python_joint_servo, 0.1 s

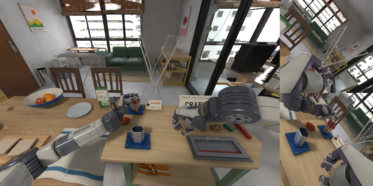R joints 98 61 -81 135 -102 71 -134, 427 -142 1021, 0 0 -100, 84 54 0, 16, tips 15 31 125, 24 63 126, 7 62 126, -10 40 66, -21 39 59. L joints 47 38 -59 109 163 43 -19, 659 60 1019, 58 -81 -3, -81 -58 0, 0, tips 15 -40 125, 24 -54 126, 6 -55 125, -10 -40 62, -21 -39 56. Torso joints 636. Camera 140 6 1370, 85 6 -53, 7 -100 0
right.servo_j([1.714, 1.063, -1.419, 2.363, -1.777, 1.244, -2.344])
right.gripper.move(0.016)
right.move_thumb(0.015, 0.031, 0.125)
right.move_index(0.024, 0.063, 0.126)
right.move_middle(0.007, 0.062, 0.126)
right.move_ring(-0.010, 0.040, 0.066)
right.move_little(-0.021, 0.039, 0.059)
left.servo_j([0.828, 0.658, -1.029, 1.903, 2.853, 0.755, -0.333])
left.gripper.move(0.000)
left.move_thumb(0.015, -0.040, 0.125)
left.move_index(0.024, -0.054, 0.126)
left.move_middle(0.006, -0.055, 0.125)
left.move_ring(-0.010, -0.040, 0.062)
left.move_little(-0.021, -0.039, 0.056)
torso.move(0.636)

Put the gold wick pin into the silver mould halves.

right.servo_j([1.716, 1.064, -1.418, 2.364, -1.775, 1.244, -2.345])
right.move_thumb(0.015, 0.031, 0.124)
right.move_ring(-0.010, 0.040, 0.065)
left.servo_j([1.124, 0.816, -1.368, 2.028, 2.872, 0.802, -0.077])
left.move_thumb(0.016, -0.048, 0.122)
left.move_index(0.023, -0.050, 0.124)
left.move_middle(0.006, -0.051, 0.124)
left.move_ring(-0.010, -0.040, 0.060)
left.move_little(-0.021, -0.039, 0.055)
